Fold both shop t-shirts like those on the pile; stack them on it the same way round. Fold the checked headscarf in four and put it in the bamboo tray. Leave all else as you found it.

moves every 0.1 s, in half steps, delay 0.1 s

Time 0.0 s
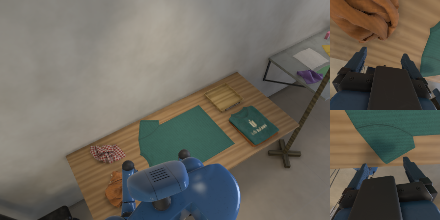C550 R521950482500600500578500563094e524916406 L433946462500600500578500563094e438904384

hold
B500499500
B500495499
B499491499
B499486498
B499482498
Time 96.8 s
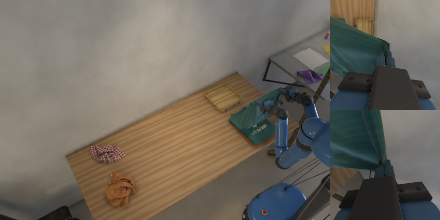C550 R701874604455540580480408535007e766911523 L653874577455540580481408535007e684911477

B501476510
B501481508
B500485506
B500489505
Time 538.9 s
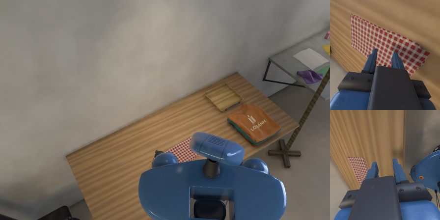C550 R599963506481585549551551431041e599925399 L506963514541585532435552445041e494925417

R476500502497488494503 L499500512
R472498505497488494500 L497498512498502504500
R472498503497486492500 L497498514498500504503
R470498501497486492500 L497500514496500504500
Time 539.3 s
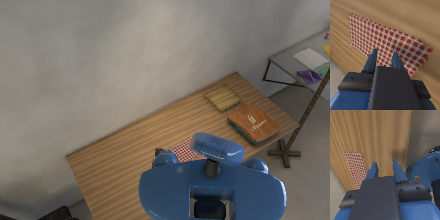C550 R594963507481587546559547434041e600925401 L505963517539587531433550445041e493925420

R466500501497484492500 L498500516496502504500
R462500504495482490500 L498500518497502506500
R460500504495482490503 L496500520497502506505
R458500504495480490500 L496500522497502506500
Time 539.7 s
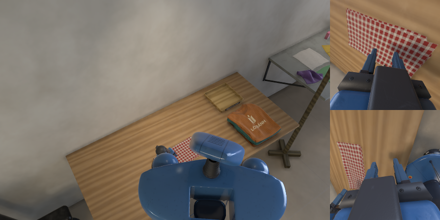C550 R587963507482589541570541441047e601925404 L505963521536589528430545445046e493925425

R454500504495478488500 L496500522497502506500
R452498507495476488500 L498502522495502507500
R450498505495476488503 L496502524495502509503
R448498507493474487500 L497500526495502509500
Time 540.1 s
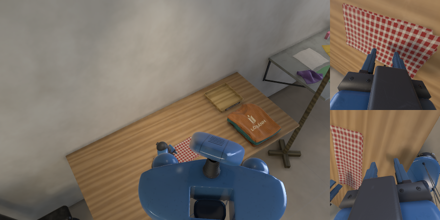C550 R577963508484592534582532453050e601925410 L504964526532592524427540444049e492924432

R448498507493472487500 L499500526495502509500
R447500509493472487500 L499502526495502509500
R447500509495472486504 L497502526495504509504
R447500509495470488500 L499502526495504509500
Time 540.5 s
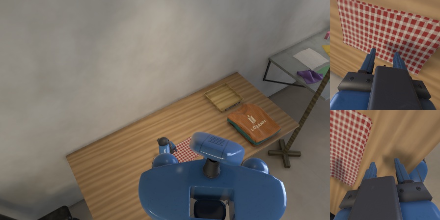C550 R565963510488596527593520470054e598925419 L504964532526595520424533444053e492923440

R449502509493468491500 L501502526495502509500
R451504511495468492500 L501504526493502511500
R451506511495468492500 L501506526493502511500
R451508511495468492500 L501506526493500509500
